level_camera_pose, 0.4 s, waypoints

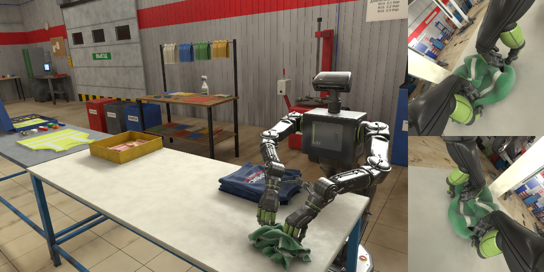R 229 715 1069, -7 100 -3, -36 -5 -93, 3, tips 17 45 118, 21 62 123, 4 63 123, -12 68 122, -28 70 109. L 295 714 959, -3 99 -10, 98 5 21, 18, tips 16 -32 122, 21 -65 124, 4 -66 124, -12 -65 121, -27 -67 109. Base. Camera 729, -2 29 96, 100 6 0
R557679517493600497464495407003t500500500i500500500m500500500r500500500l500500500 L574678490497599490598505521018t500500500i500500500m500500500r500500500l500500500 B500500500

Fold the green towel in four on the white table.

R557680517493600498464495407000t500500501i500494500m500496501r500491500l500491500 L574679490498600490598504521000t501484496i499510498m500506499r500505500l500505500
